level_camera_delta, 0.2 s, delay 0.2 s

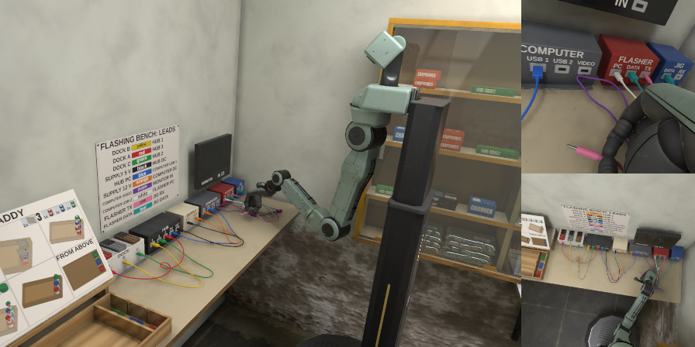R 2 779 1733, -25 96 -15, -49 1 87, 0, tips 23 45 129, 26 63 131, 8 53 80, -14 50 71. Base. Camera 817, 2 31 95, 100 -7 0

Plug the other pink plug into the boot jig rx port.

R507471564499544499501t500503498i500497498m500500501r500500501 B500500500
